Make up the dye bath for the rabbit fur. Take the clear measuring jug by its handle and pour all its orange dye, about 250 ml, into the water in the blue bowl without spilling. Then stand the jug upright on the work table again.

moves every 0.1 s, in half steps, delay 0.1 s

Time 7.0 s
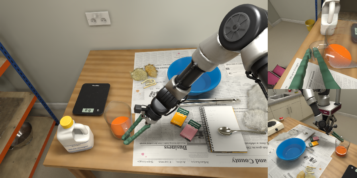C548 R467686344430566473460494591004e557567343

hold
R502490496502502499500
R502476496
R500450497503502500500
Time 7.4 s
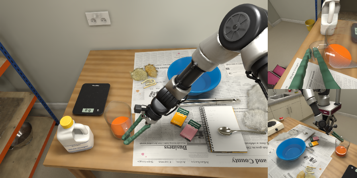C548 R467685344430567474461495592004e557565342

R502432499
R505424503504502502500
R507428505503504500500
R507446505501506502500
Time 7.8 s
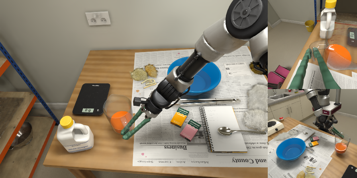C548 R468671345430567476462495592004e558551336

R504470502503504503500
R502486499
R500494497503502500500
R500496497
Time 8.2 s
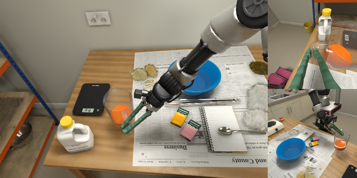C548 R469666346429567477465495593003e560548335

R499496498504500502500
hold
hold
R503488500504502502500
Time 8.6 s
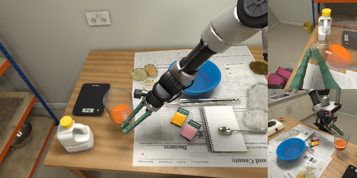C548 R469666346429567478465494593003e560548335

R505478503504506502500
R512464508503512500500
R515454511503518500500
R521448522501526502500
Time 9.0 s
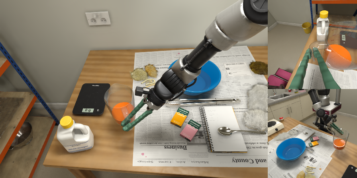C548 R471660348428567483472494596003e565542332

R527446527497532503500
R530452530494534502500
R530460527493534501500
R531464528490534503500
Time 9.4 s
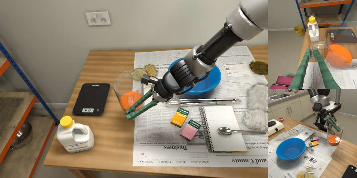C548 R477650355426567498496498600003e574535327

R534468532488532505500
R534474532487532503500
R534478532487532503500
R537480532487532506500
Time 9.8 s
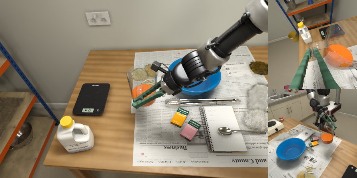C548 R484644362426566509521510597003e580530322

R539480535485530507500e500500500
R542484538484530508500e497502503
R541486536484530508500e506510508
R545486538484530508500e515516511
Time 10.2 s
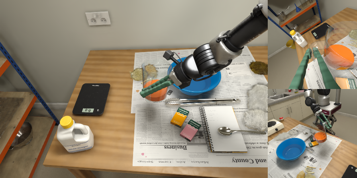C548 R493641371425564517541526587004e582528320

R546486540485528510500e516520513
R546490543483528511500e518526519
R547490544483526514500
R555490548484524516500
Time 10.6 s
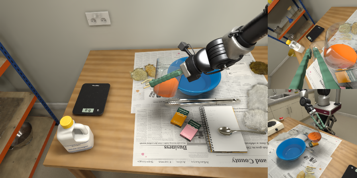C548 R503639382424560524556542571004e588529320

R558494548483522517500
R551494546484518516500
R543494539486512514500
R530496527490506513500
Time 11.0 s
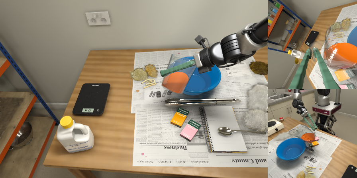C548 R515638393420553527558559556004e593534322

R521496516492502512500
R516496510489502512500
R514494507486500514500
R511494507486500514500
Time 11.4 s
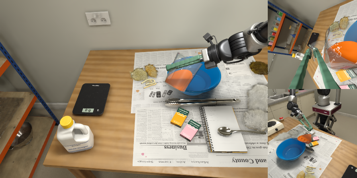C548 R519637398415547523552570549004e596540326

R512494508487500513500
R509494505492500512500
R510494502494502508500
R508494504494502508500
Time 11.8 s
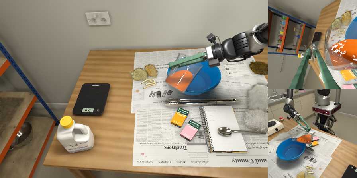C548 R522637400410540518544580541004e598545328

R509492505492500509500
R509494505492500509500
R509494505494500508500
R511494504492500509500
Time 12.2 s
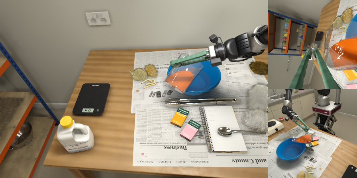C548 R524636402407534516538585536004e599549330

R512494505492502509500
R511494507492502509500
R509494505492500509500
R511494507492500509500
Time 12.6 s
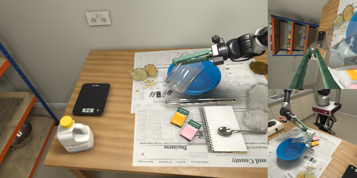C548 R526636404405528514531590529003e601554332

R511494507492500509500
R512492508491500510500
R512492508491502510500
R512492508492502509500
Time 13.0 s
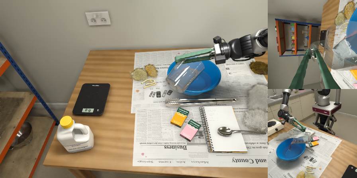C548 R529635406403522512524595522003e603559334

R514492507492500509500
R515492508491500510500
R515490511490502513500
R519488513489500515500
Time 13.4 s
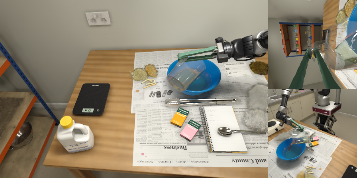C548 R532634409402515510516598515003e605565335

R523486515486500517500
R527486519484502518500
R530484524481502521500
R533484524481500524500
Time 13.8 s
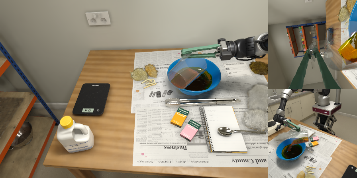C548 R537632414400503509503600503003e607575338

R533486524479500525500
R530490524481502524500
R527490519483502520500
R519492510489502515500
